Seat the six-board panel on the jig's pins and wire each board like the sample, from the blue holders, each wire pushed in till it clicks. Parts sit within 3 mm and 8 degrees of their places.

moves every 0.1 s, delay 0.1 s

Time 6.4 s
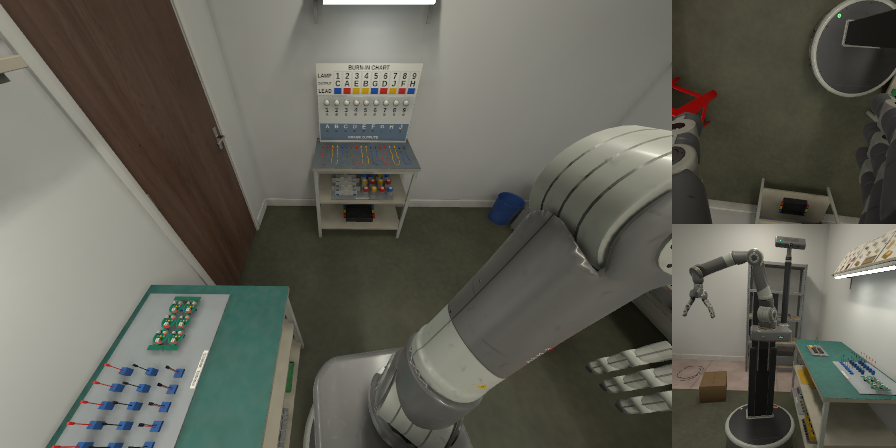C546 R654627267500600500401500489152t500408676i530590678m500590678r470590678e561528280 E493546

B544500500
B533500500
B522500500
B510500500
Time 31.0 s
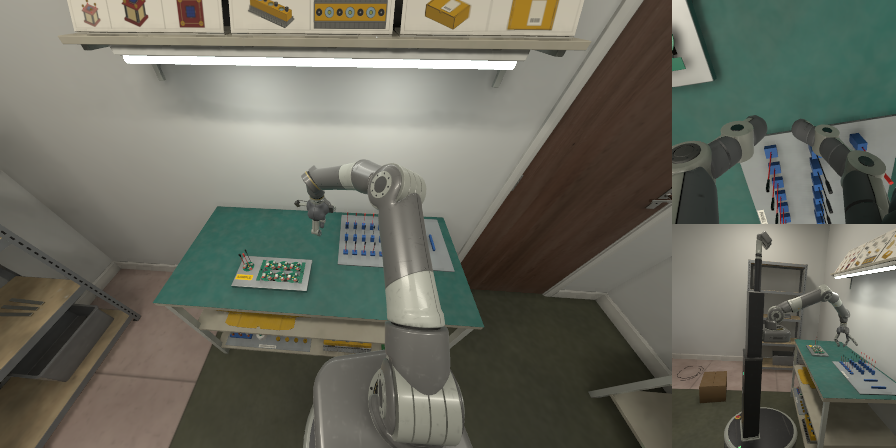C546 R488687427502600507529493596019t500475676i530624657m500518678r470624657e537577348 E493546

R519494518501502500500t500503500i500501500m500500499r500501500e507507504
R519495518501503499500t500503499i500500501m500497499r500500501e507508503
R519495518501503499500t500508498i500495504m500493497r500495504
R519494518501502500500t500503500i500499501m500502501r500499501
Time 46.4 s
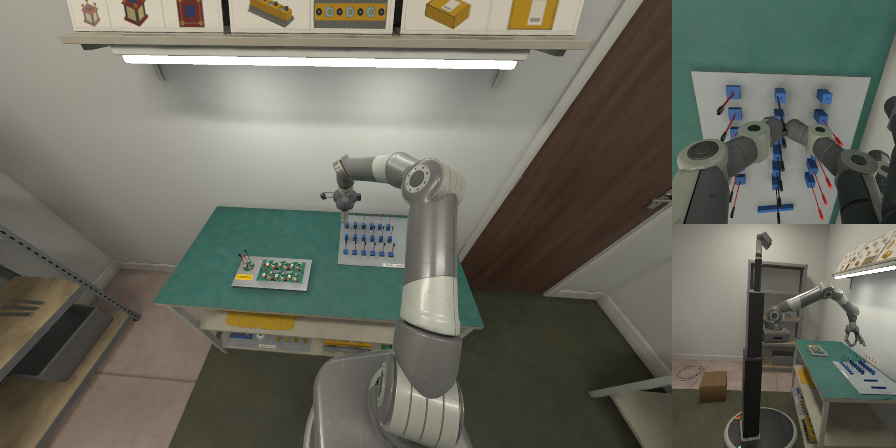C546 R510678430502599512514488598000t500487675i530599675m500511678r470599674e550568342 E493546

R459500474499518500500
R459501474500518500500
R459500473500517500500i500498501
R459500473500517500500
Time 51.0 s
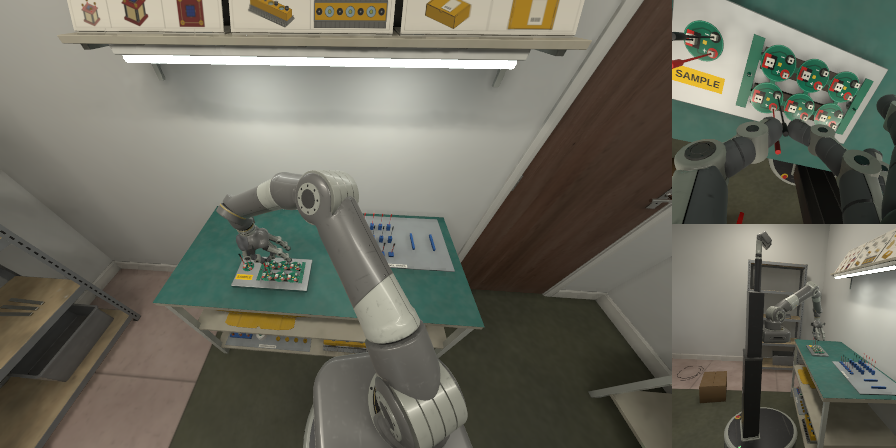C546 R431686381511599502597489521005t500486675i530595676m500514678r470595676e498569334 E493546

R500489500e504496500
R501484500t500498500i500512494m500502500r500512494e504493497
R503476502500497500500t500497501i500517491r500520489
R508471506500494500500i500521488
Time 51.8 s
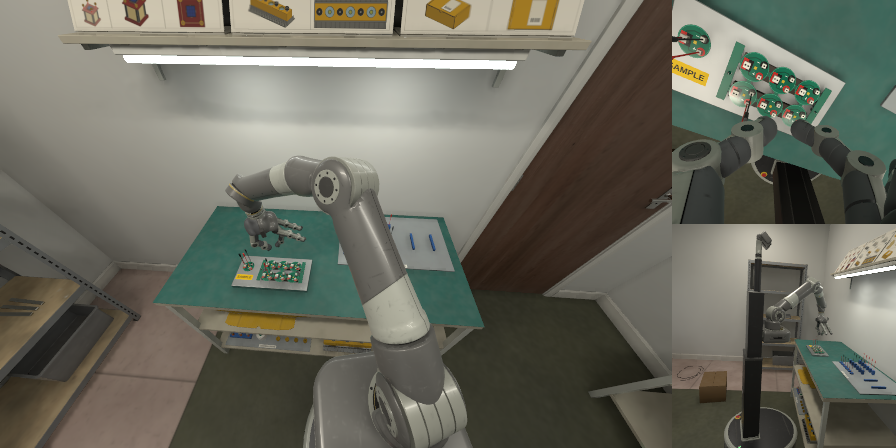C546 R445672392510599504592489537013t500481676i530620661m500517678r470622659e509562334 E493546

R542506532500490500500i500503497r500502498e527503512
R543506532500490500500i500505496e526503510
R543505532500490500500e524504509
R542505533501489500500e524506509
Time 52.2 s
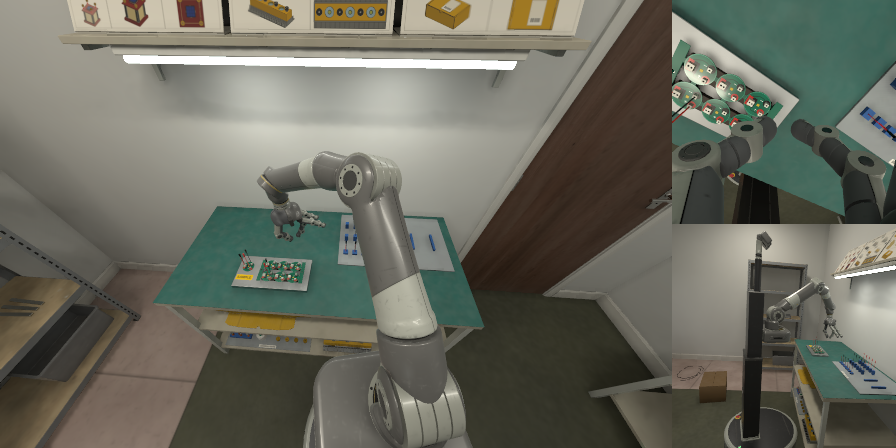C546 R465675406509599505585489551013t500481676i530622659m500517678r470624657e521564339 E493546

R542506533501489500500i500503497
R543506532500490500500
R543505532500490500500
R542506532500490500500i500503497
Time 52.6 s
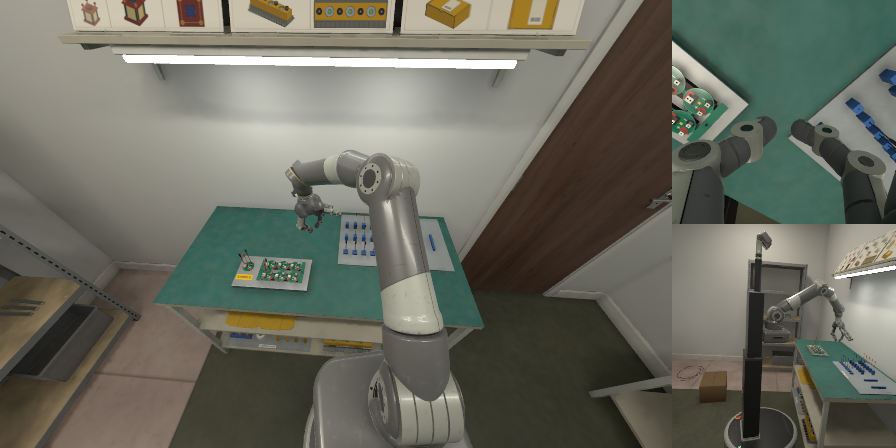C546 R481677418508599507577489563013t500481676i530622659m500517678r470624657e529566341 E493546

R543506533501490500500
R543506533501490500500e521516511
R543505532500490499500e520519511
R543506532500490499500
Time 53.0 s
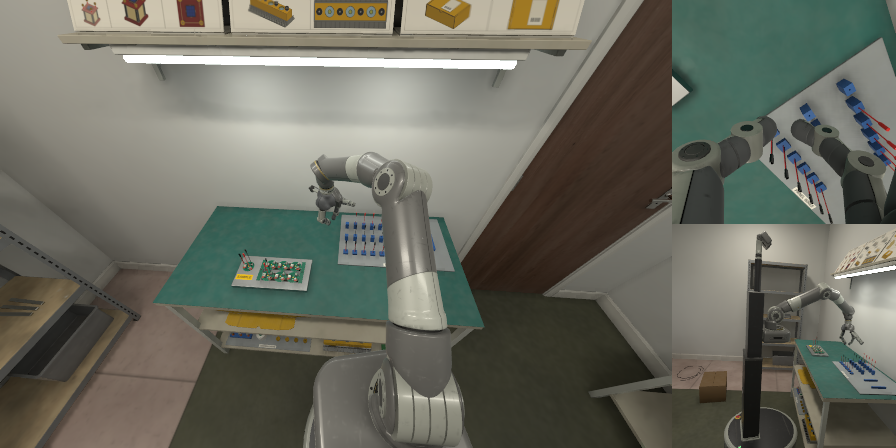C546 R503680434507599508564489576013t500481676i530622659m500517678r470624657e540575347 E493546

R542506533501490500500
R542506532501490500500
R541505531501489500500
R536505528501490500500
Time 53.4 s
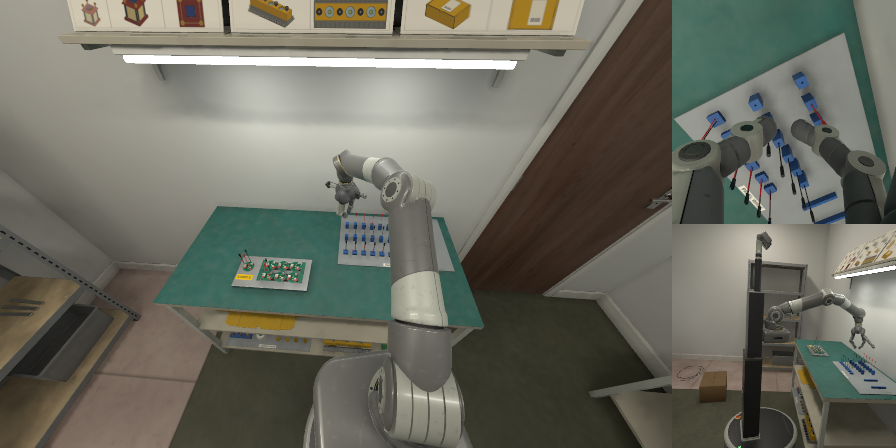C546 R522683448506599509551489586013t500481676i530622659m500517678r470624657e546585351 E493546

R527506520501492500500
R517506512501493500500
R508503506
hold
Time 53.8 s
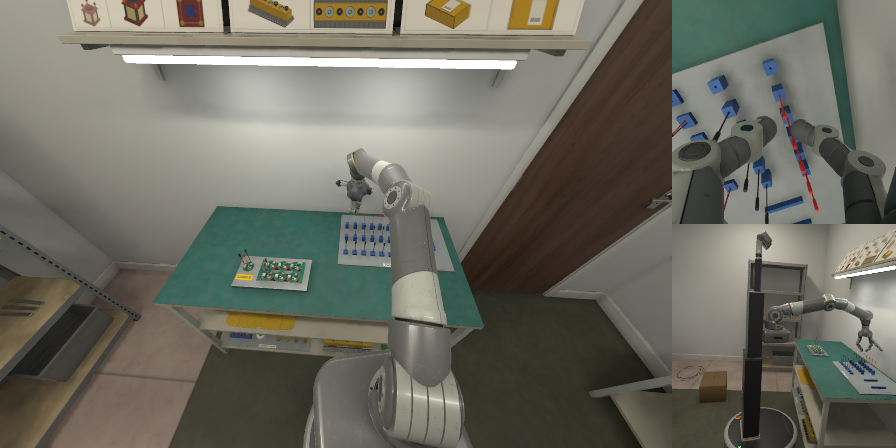C546 R530685454504599510542489590013t500481676i530622659m500517678r470624657e548592353 E493546

R500499501500500499500i500503497
Ri500504496
hold
R499501500i500506495
R499503500i500506494
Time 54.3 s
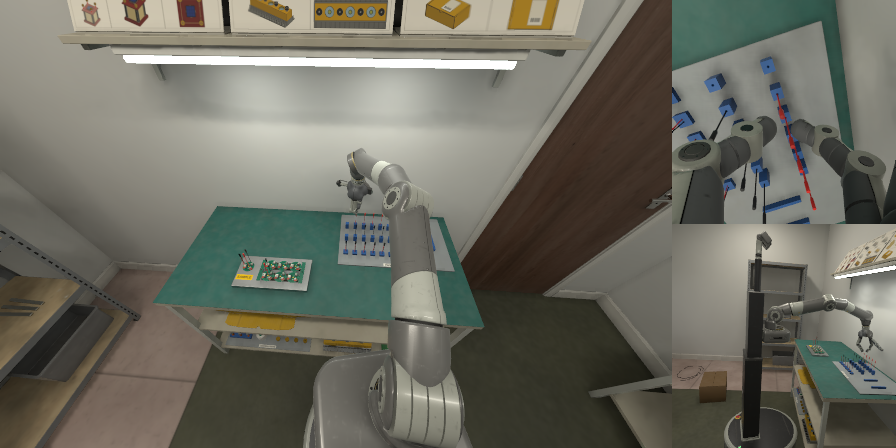C546 R530685455505599511542488590013t500481676i530621661m500517678r470624657e547592354 E493546

R500507501500499500500i500506494
R500512502
R500516502i500505494
R500515502i500506494
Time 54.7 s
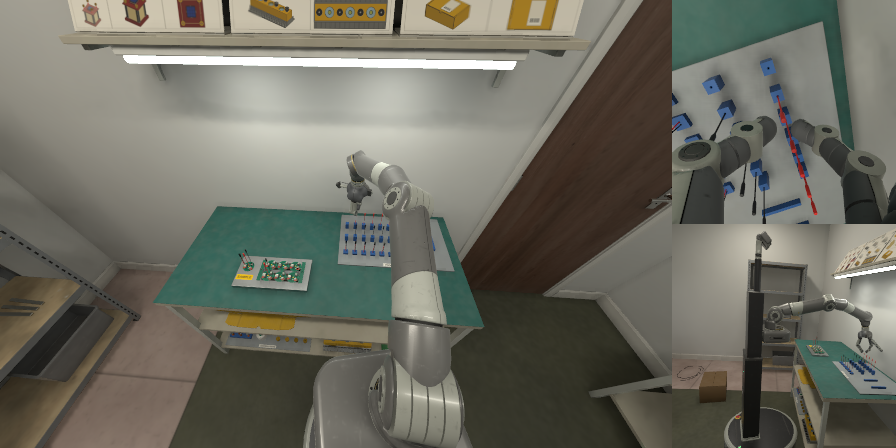C546 R530688455505599512541487590013t500481676i530622659m500517678r470624657e548593354 E493546

R501513501t500504500i500505495m500496500
R501508501498500500500i500504498
R501504501498501500500t500504500i500503498m500496500
Rt500504500i500503498m500495500
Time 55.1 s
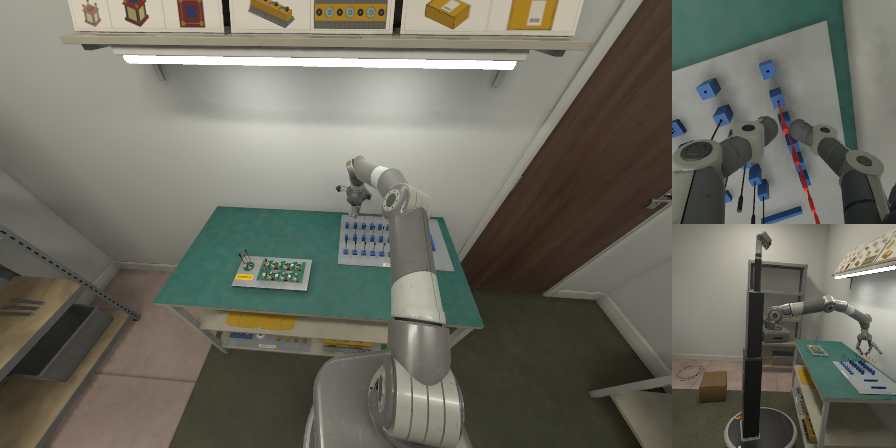C546 R530692455505599512542487590007t500483676i530622660m500514678r470624657e548595355 E493546

R501501501498501500500t500504500
Rt500504500m500495500
Rt500503499i500504496m500495498r500499501
Rt500507497i500501499m500488494r500493506
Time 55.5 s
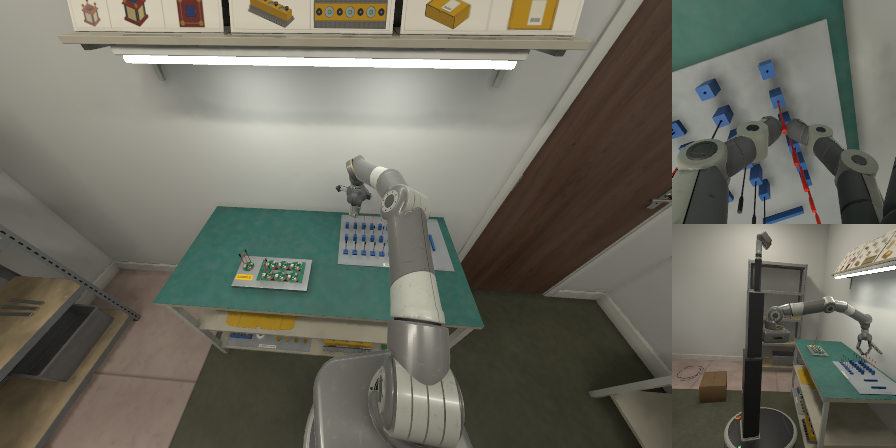C546 R530692455506599511542488590003t500486676i530620661m500512679r470624657e547596355 E493546

R500501500t500510495i500497503m500483491
R500497500t500508496i500494505m500486494r500492506
R500492500t500504498i500493505m500492497r500492506
R500488500t500503498i500494504m500494497r500492506
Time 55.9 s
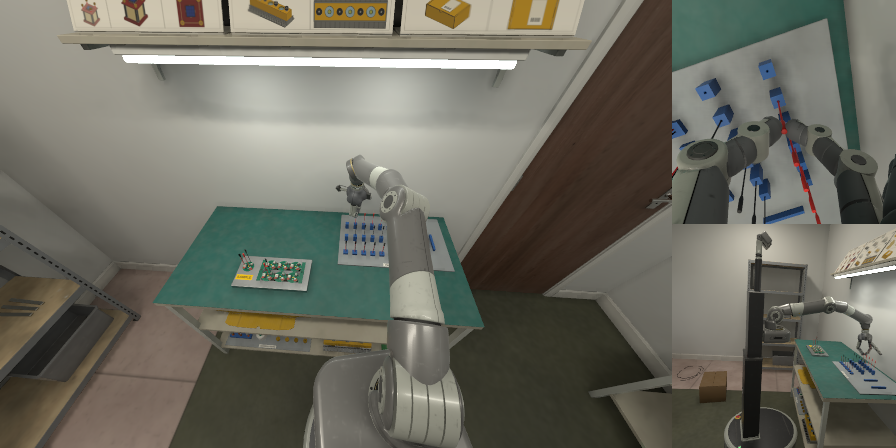C546 R530692455505599510543488590000t500487675i530616664m500510678r470618663e547596355 E493546

R500487499i500496503r500492505e504494497
R500486499i500495503r500492505
R500484500m500494498r500492505
R494481497500503500500i500498501r500492505
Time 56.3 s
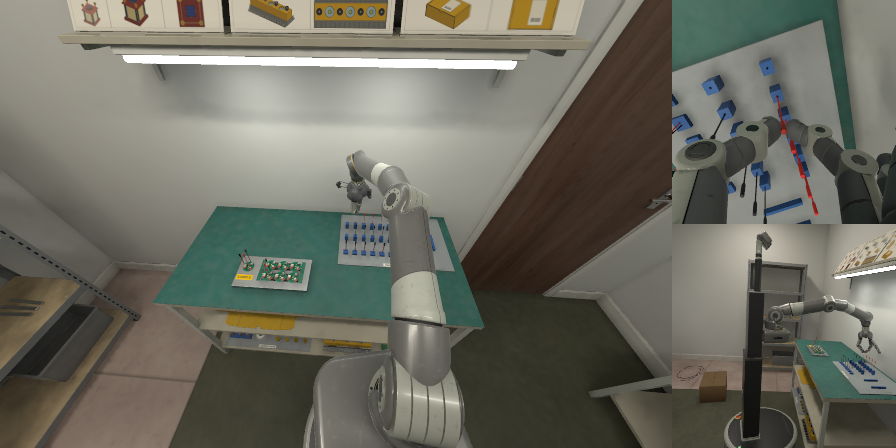C546 R530685455505599510543488590001t500486675i530608670m500511677r470607670e547593354 E493546

R488479492500506500500i500497501
R477484483500509500500t500505498i500496502m500493497
R465492476500510500500t500506498i500495503m500491496r500498501
R459497472499510500500t500507497i500494503m500489495
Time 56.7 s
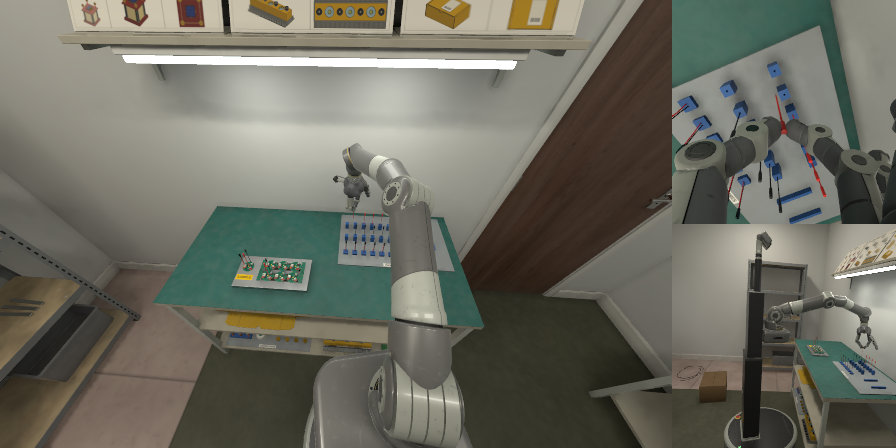C546 R522678450506599510552488585001t500486675i530604672m500511678r470600674e544583350 E493546

R458499471499510500500t500508497m500488495r500498501e487481492
R458501470500510500500t500509497m500486494e488483492
R458501471500510500500t500510496i500496501m500485493r500498501
R458500471499511500500i500496501
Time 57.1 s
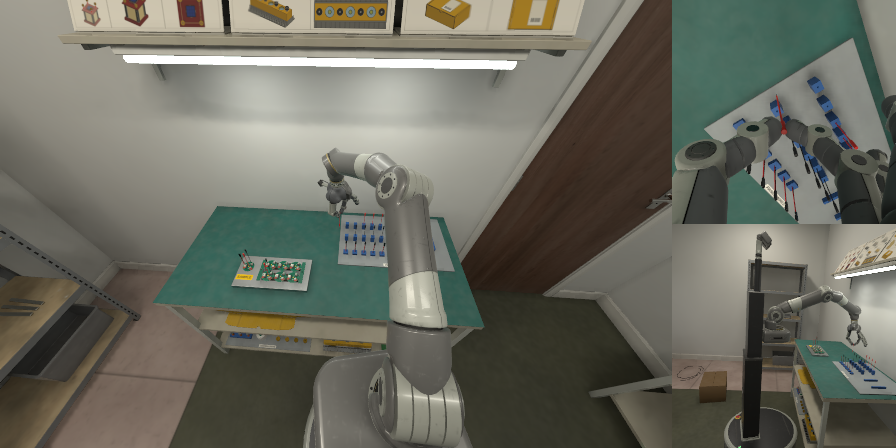C546 R504678437508599509565488575001t500487675i530598675m500510677r470599675e538575347 E493546

R458500471499511500500m500484493
R458501471500510501500r500499500
R458500471500510501500
R458500470499510500500e481495495
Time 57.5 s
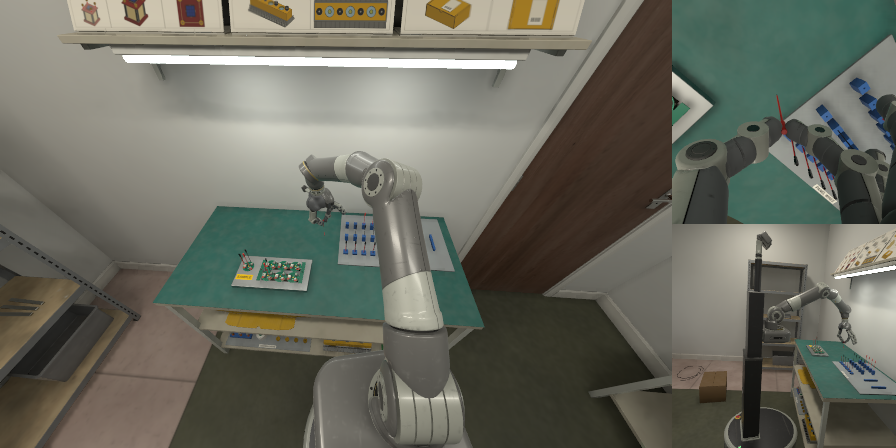C546 R485678424509599508576488564000t500487675i530594676m500510677r470597676e529570344 E493546

R458500471499510500500r500498501
R459501471500510500500
R458500471500510500500
R458500471500510501500
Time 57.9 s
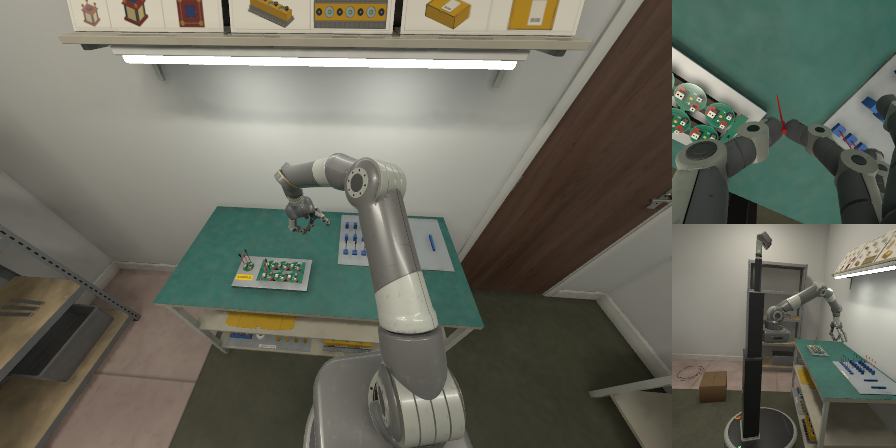C546 R466678411510599506585488551000t500487675i530594676m500510677r470595676e518568341 E493546

R458501471499510501500
R459500471499510500500e477503494
R459500471500510500500e477504494
R460502472500510500500
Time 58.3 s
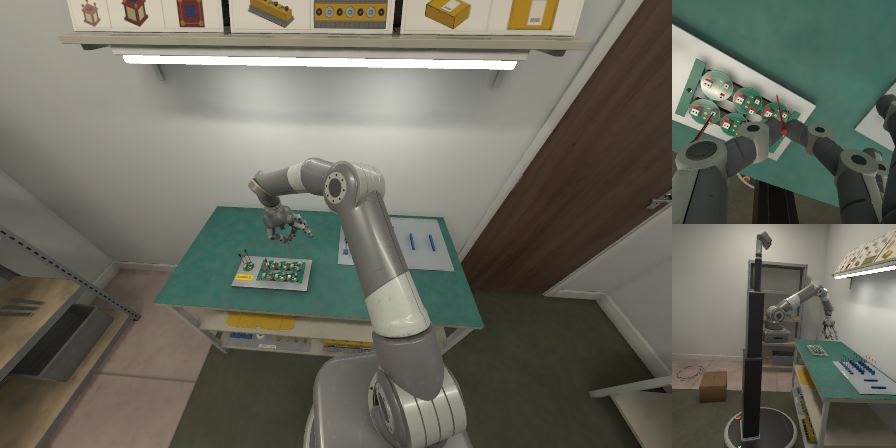C546 R447678399510599504593489536000t500487675i530594676m500510677r470595677e508569338 E493546

R463503475500510500500
R473505482500508501500
R485507489500506501500
R495505496
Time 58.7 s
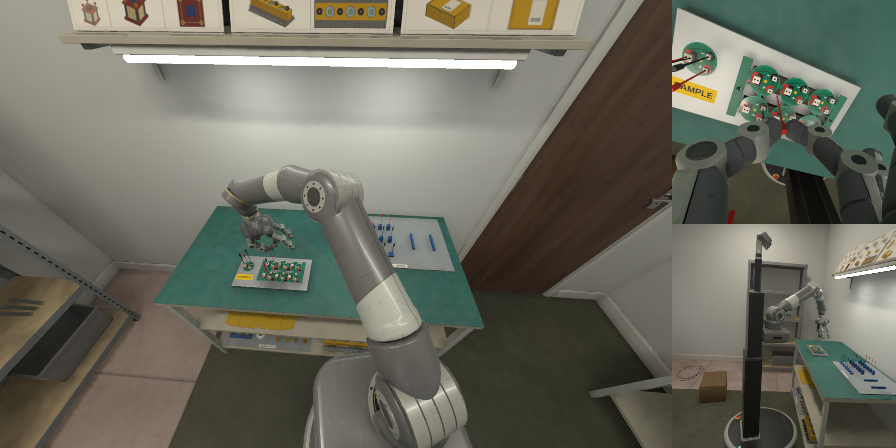C546 R433680389511599502597489523000t500487675i530594676m500510677r470595677e500571336 E493546

R499502499500501500500t500506498i500500501m500490496r500499500
Rt500504499m500494498
Ri500501500r500501499
R501500501i500502499r500503499
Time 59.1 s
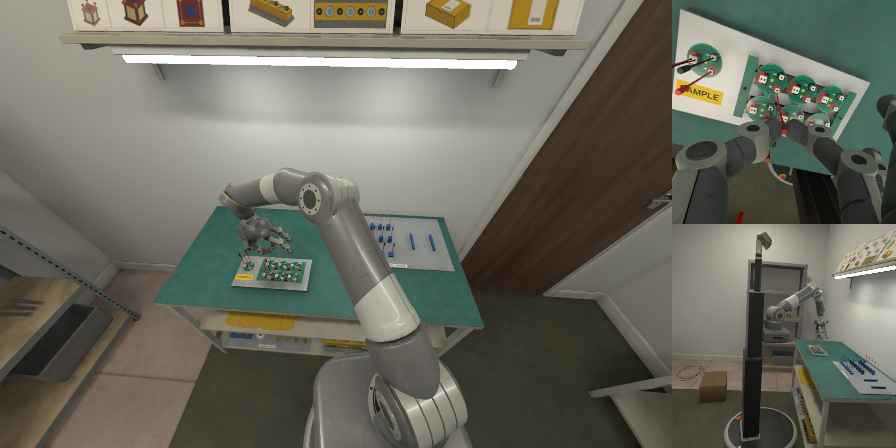C546 R432681389511599502597489521001t500486676i530595677m500511678r470594677e499571336 E493546

R501502502
R501505502
R500506502
R500506501
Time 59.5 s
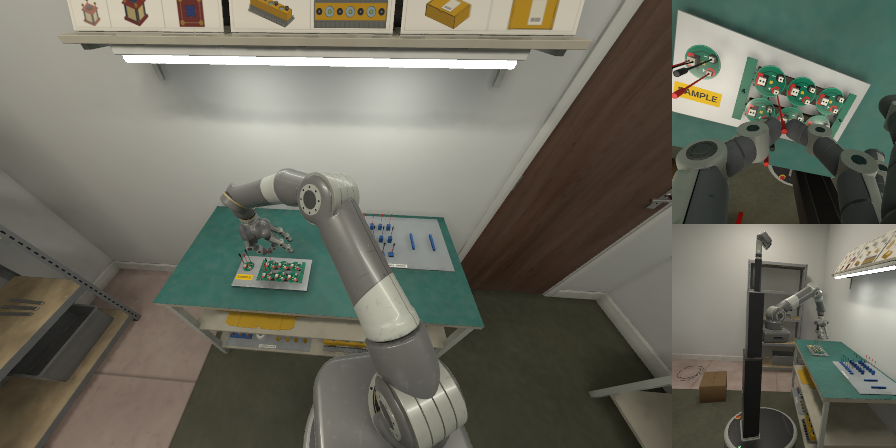C546 R433682389511599502597489521001t500486676i530596676m500511678r470597676e499572336 E493546

R500506500
R500505500i500501499r500501499
R500503500
hold
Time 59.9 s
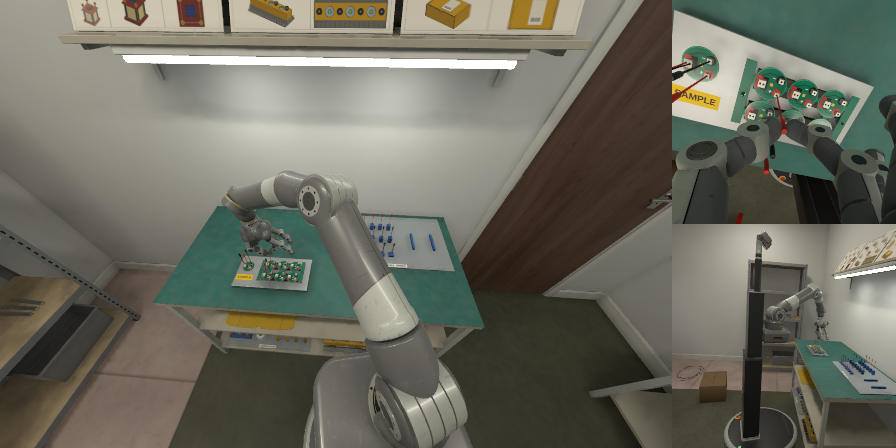C546 R432685390511599502597489521001t500486676i530597675m500511678r470597675e498573337 E493546

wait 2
R501501500t500507497i500501500m500489495r500501500
R501503500t500510496i500500501m500485494r500499500
R500505500i500498501m500485493r500498501
R500507499t500511495m500483492
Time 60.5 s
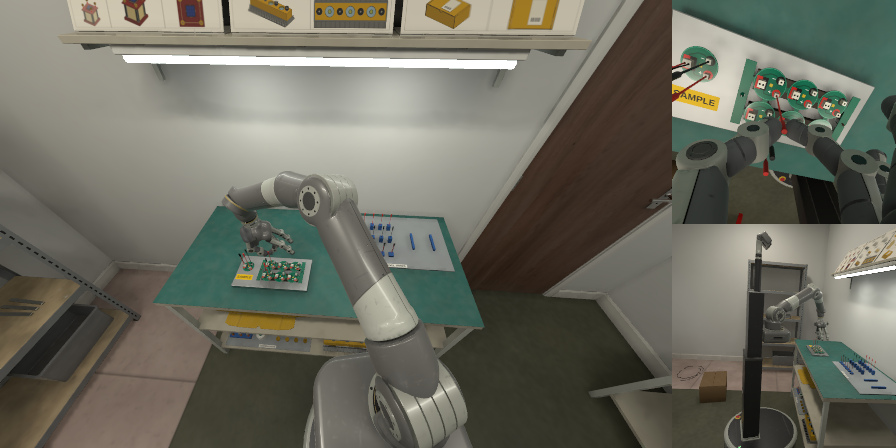C546 R433686390511599502597489521001t500487675i530598675m500511678r470598675e498574337 E493546

R500508499t500513494m500479490r500498501
R501509500t500515493i500499500m500476488
R501509500t500516492m500473486
Rt500518492m500470484
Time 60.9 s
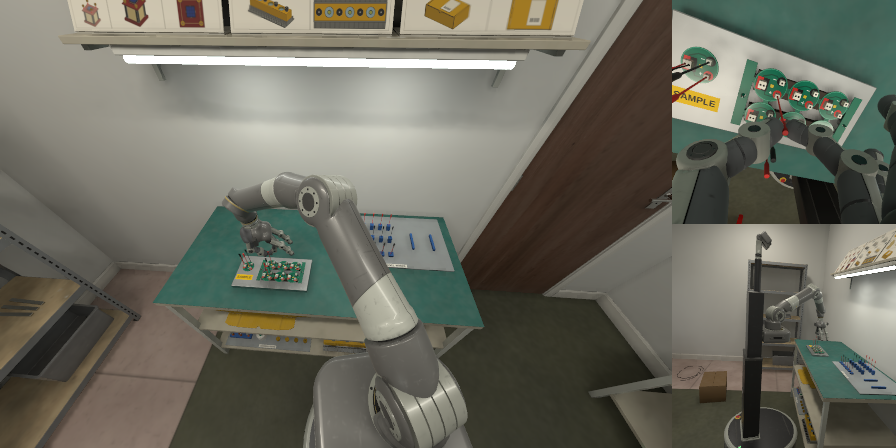C546 R432686390510599503597489521000t500488674i530595676m500511677r470595676e498574338 E493546

Rt500520490m500467481
Ri500500501
R501507500t500515493m500474487
R501504500t500505498i500499500m500491497
R501501500t500499500i500499500m500501500
R501500500t500498500i500500499m500502500
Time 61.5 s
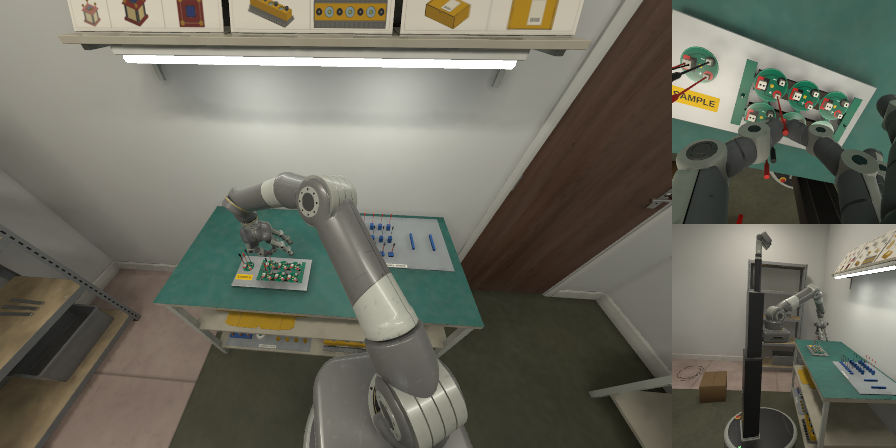C546 R432686390510599502597489521000t500488674i530594676m500511677r470595676e498574337 E493546

R501499500t500497500m500503500
R501496500
R501493500t500498500i500502499m500502500r500502499
R500489500i500502499e504496500
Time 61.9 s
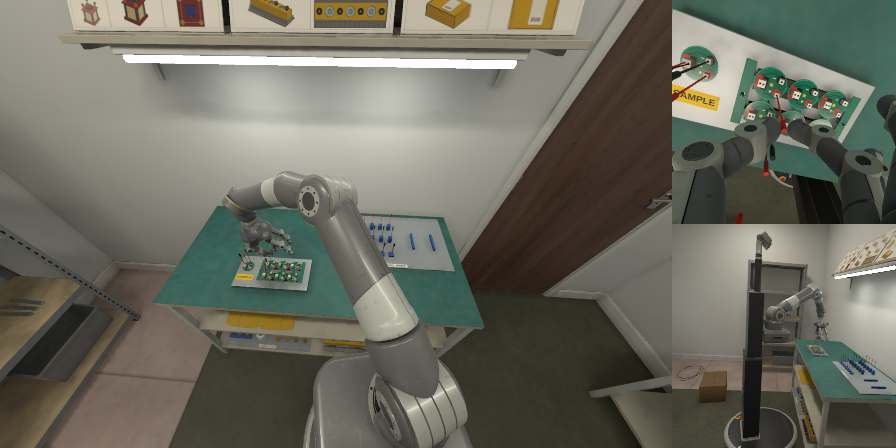C546 R433685389511599502597489521007t500484675i530595675m500514677r470595676e498573337 E493546

R500484500
R503476502500495500500t500499500i500509496m500501500r500509496
R510471504500490500500t500498501i500518490m500502501r500516491
R524478511500486500500t500498501i500517490r500516490
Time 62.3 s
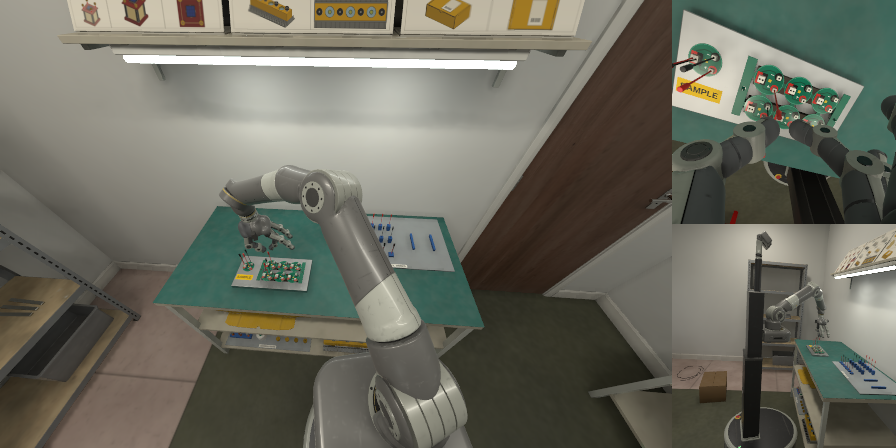C546 R435675390510599503595489529009t500483675i530604671m500516678r470604672e502568335 E493546

R538489518500483500500t500498501i500515490r500516489
R545499521500483500500t500498501i500511492m500501500r500513490e532491506
R546504521500483500500i500508494r500510492e533494507
R546507521499483499500i500506495e531497507
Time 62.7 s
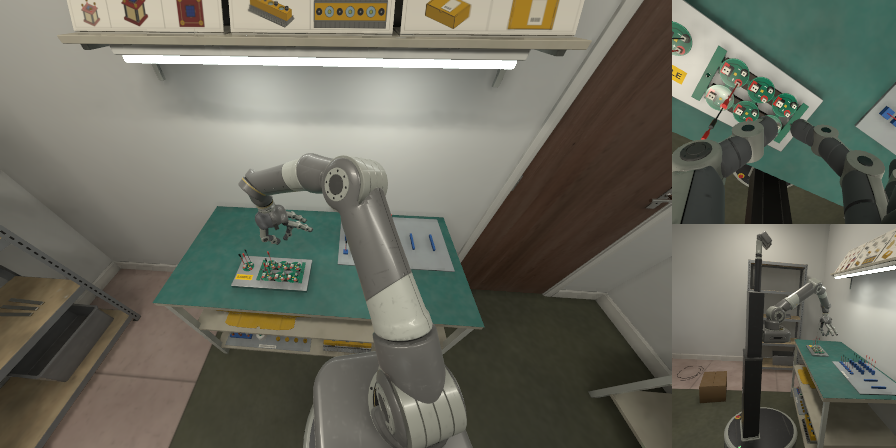C546 R453673399509599506584489553012t500481676i530620660m500517678r470622659e515563336 E493546

R545506522500483499500t500499500i500504497
R546507522500483500500
R546506521500483500500i500501499
R547506522500483500500
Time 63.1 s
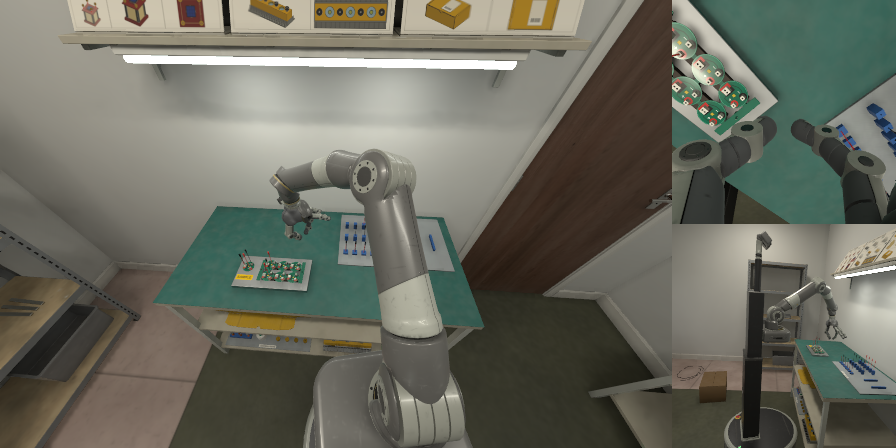C546 R473676408507599508567489573013t500481676i530624657m500517678r470624657e528562338 E493546

R546506522500483500500e532504505
R546507521500483500500e532506505
R547507522500483500500e530506504
R546506522500483500500e529507504
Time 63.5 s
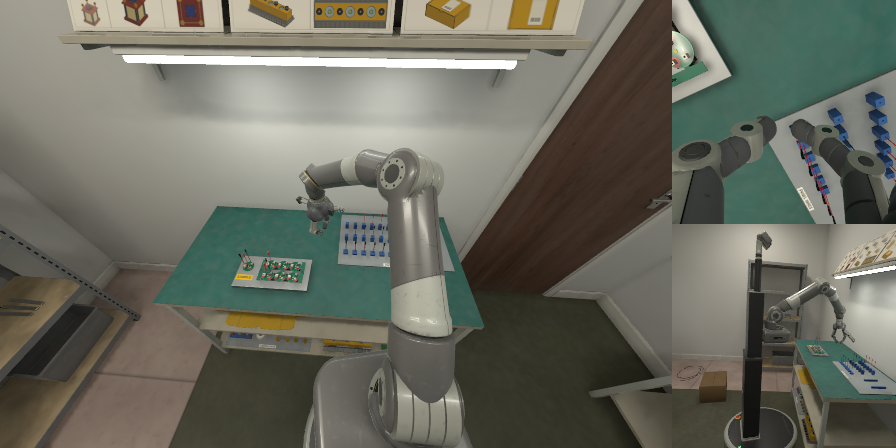C546 R494679418505599510545489589013t500480676i530624657m500517678r470624657e542564340 E493546

R546506521500483499500e529509503
R546506521501483500500
R545506522501483500500
R544506521500483500500
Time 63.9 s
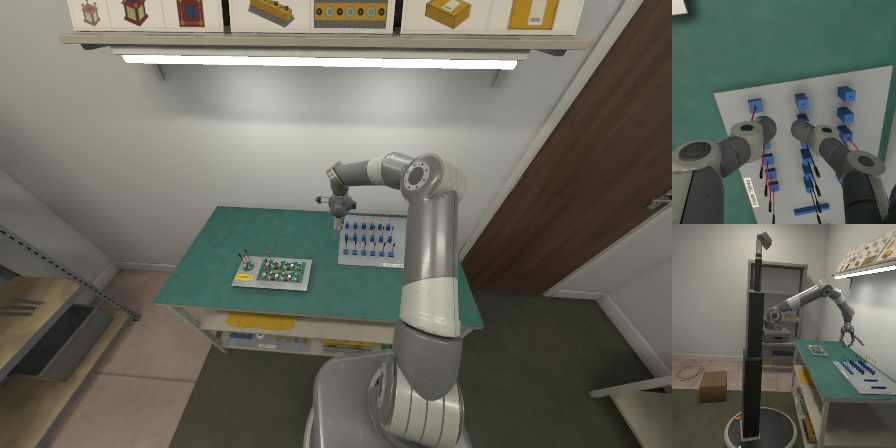C546 R514682427502599512520488597013t500480676i530624657m500517678r470624657e555568341 E493546

R541507519500483500500
R531506515500486500500
R519506509500489499500
R507503504501494499500
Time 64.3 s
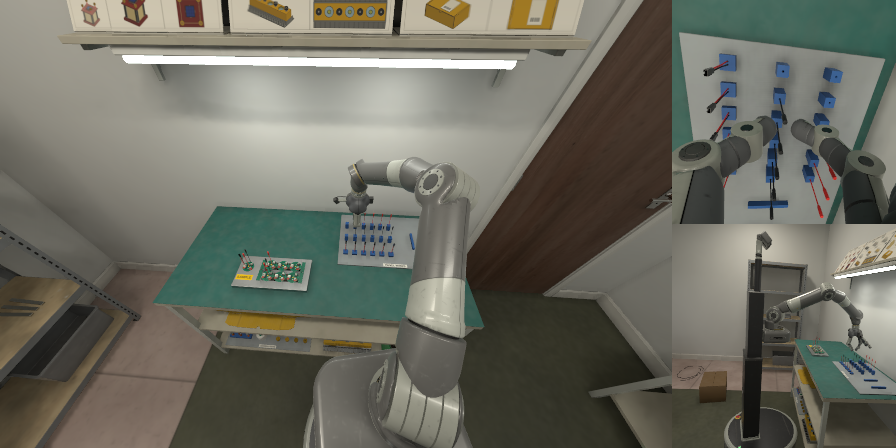C546 R528685433500599511498489599013t500480676i530624657m500517678r470624657e562574343 E493546

hold
hold
hold
R500504500500500500500
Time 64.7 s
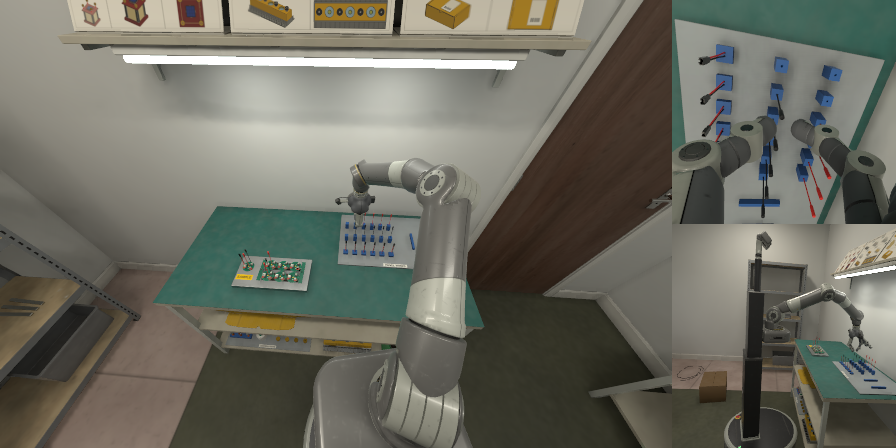C546 R528685434500599512496488599013t500480676i530624657m500517678r470624657e562574343 E493546

R500508500500499500500
R500512500
R499514500e502509504
R499513499
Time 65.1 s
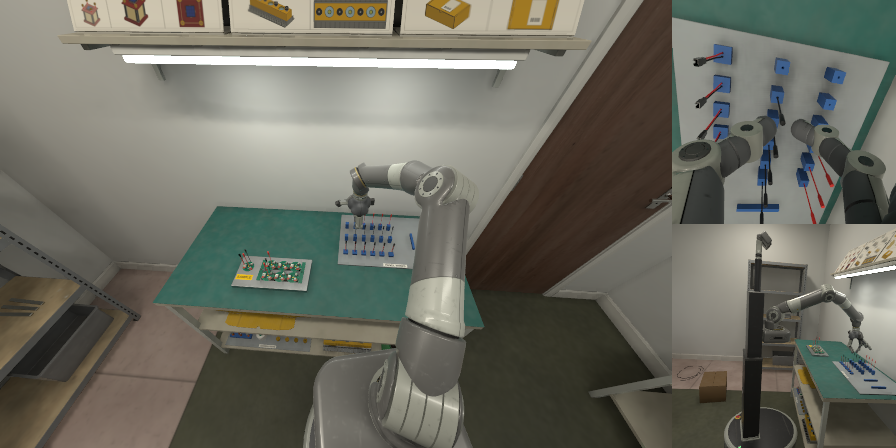C546 R528689434500599512495488599013t500480676i530624657m500517678r470624657e563577344 E493546

R500510500t500504500m500496500
R500505500500501500500t500505500m500495500
R500502500500502500500t500505500m500495500
Rt500505500m500495500
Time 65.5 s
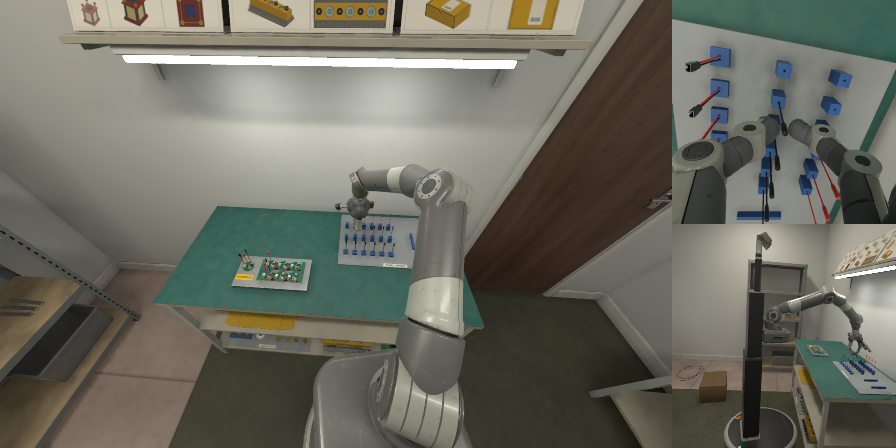C546 R528692434500599512497488599005t500484676i530624657m500513678r470624657e563578345 E493546

Rt500505500m500495500
Rt500502499m500497499
Rt500505497i500496504m500491495r500497503
Rt500509495i500493506m500484492r500493506
R500499500t500511495i500493506m500483492r500493506
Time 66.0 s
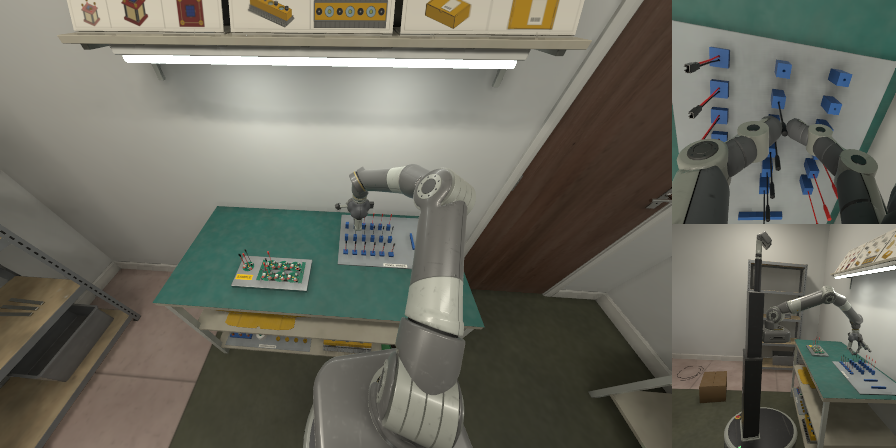C546 R528692434500599512497488599001t500486676i530623658m500511678r470623658e563578345 E493546

R500496500i500492506r500492506
R500492500i500492506r500492506
R500488499i500492506r500492506
R500486499i500492505r500492505
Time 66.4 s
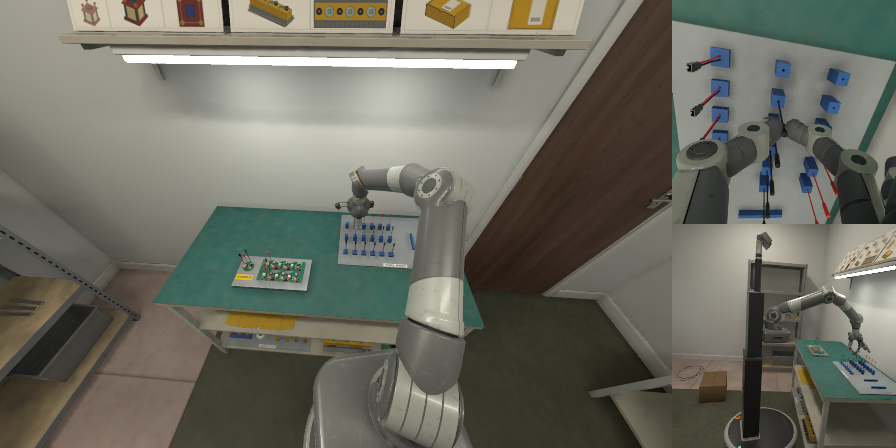C546 R528691434500599512497488599000t500487675i530615665m500510677r470614665e563577344 E493546

R500486500i500492505r500492505
R499485500500501500500i500492505r500492505
R495480498500505500500i500492505r500492505
R488478494500510500500
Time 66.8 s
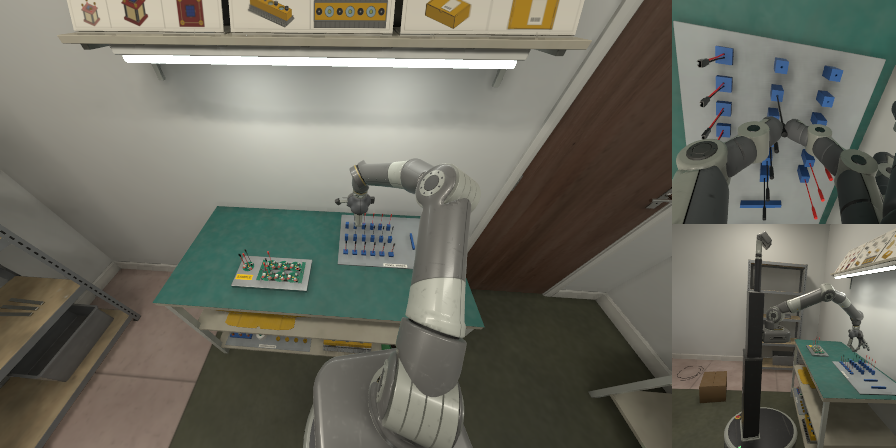C546 R528683433500599512499488599000t500487675i530604672m500510677r470604672e561572341 E493546

R474485489499514500500e486487496
R461493484499517500500e479489498
R455498482500517500500e474490499
R454499480500517500500e473491499
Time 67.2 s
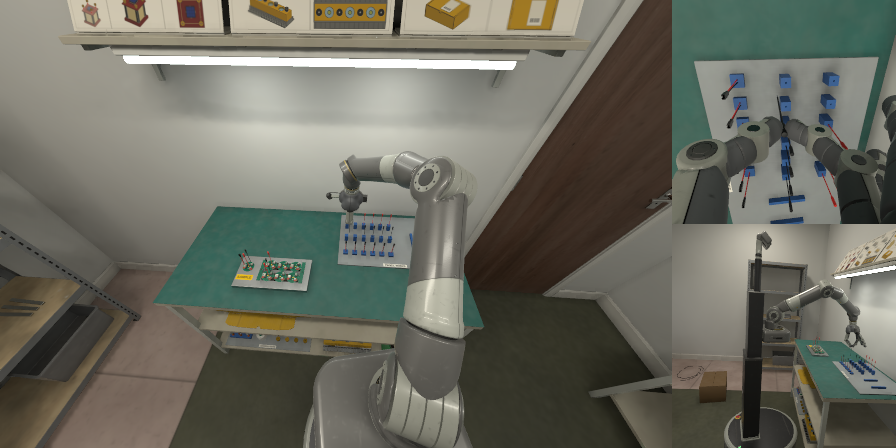C546 R515678428502599511521489597000t500487675i530599675m500510677r470599675e553567340 E493546

R455500480500517500500e472493500
R455501481500517500500e471496500
R454501481500517500500e471498500
R455500481500517500500
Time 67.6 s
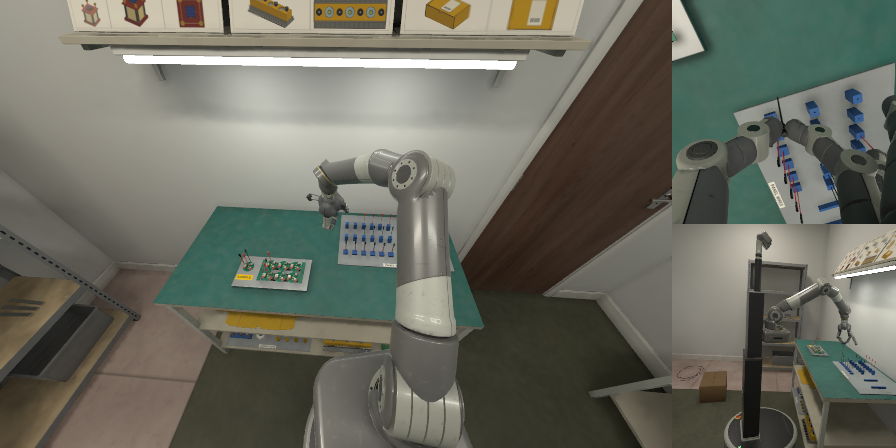C546 R497678421505599510543488589000t500487675i530599675m500510677r470599675e543565340 E493546

R455500481500517500500
R455500481500517500500
R454500481500517501500
R454500481500517501500
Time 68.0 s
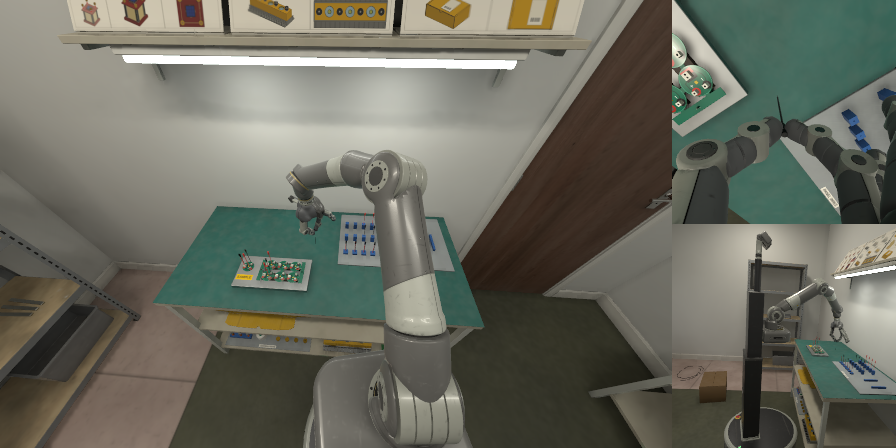C546 R474678411508599508568488572000t500487675i530599675m500510677r470599675e526564340 E493546

R455500481500517500500e471507500
R455501480500517500500
R455501481500517500500
R455501481500517501500
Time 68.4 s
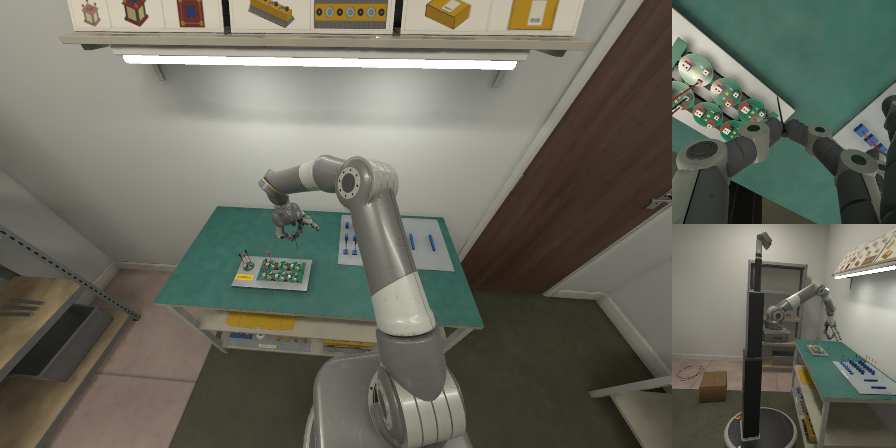C546 R454679403510599506585489551000t500487675i530599675m500510677r470599675e512568339 E493546

R456501482500517501500
R460503483500516500500
R471505488500513500500
R483507493500510501500
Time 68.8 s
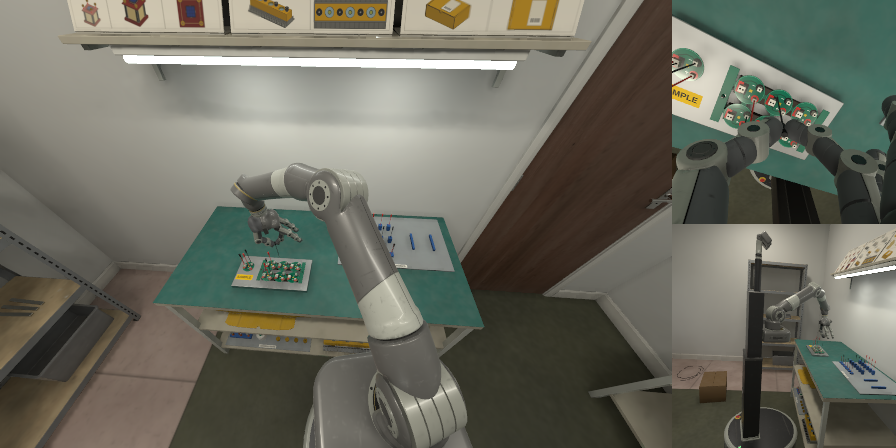C546 R436679396511599503595489528000t500487675i530599675m500510677r470599675e499573337 E493546

R494505497500506501500
hold
R500500500
hold
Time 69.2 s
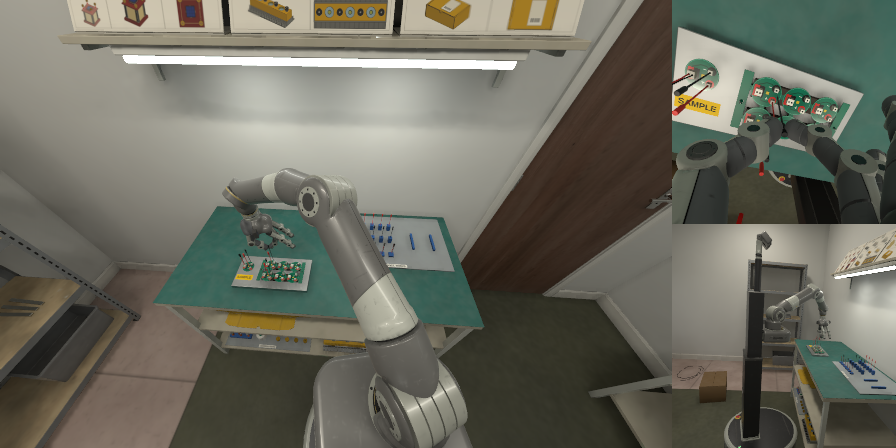C546 R433681394510599502597489521000t500487675i530599675m500510677r470599675e498574337 E493546

hold
R500503502e501505503
R500505504e500507504
R500506503e499506503
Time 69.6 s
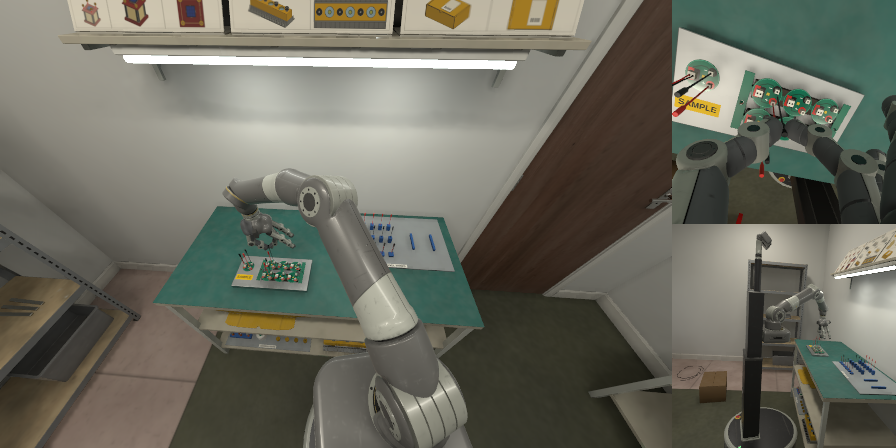C546 R433682395510599502597489521000t500487675i530599675m500510677r470599675e498575338 E493546

R500505501e499503502
R500506500e499503502
R500506500
R500504500
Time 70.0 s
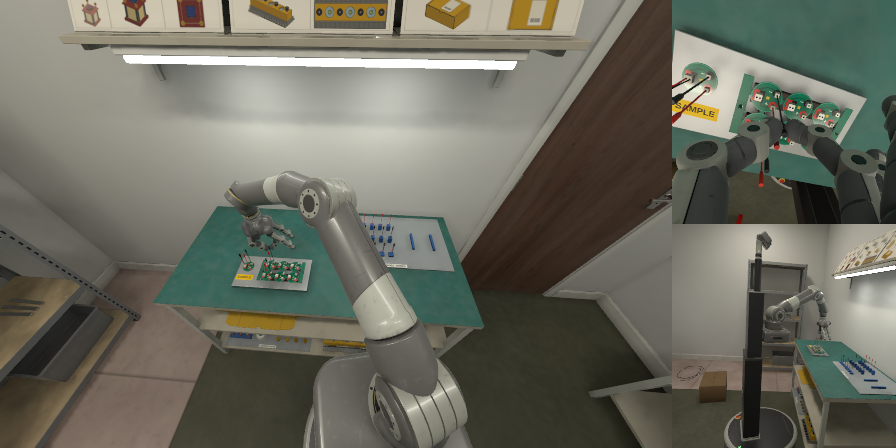C546 R433685396510599502597489521000t500487675i530599675m500510677r470599675e498577339 E493546

hold
hold
R500501500t500513495i500501499m500480491r500501499
R500503500t500520490m500470483r500502499
R500505500t500521489i500500499m500467481r500501499
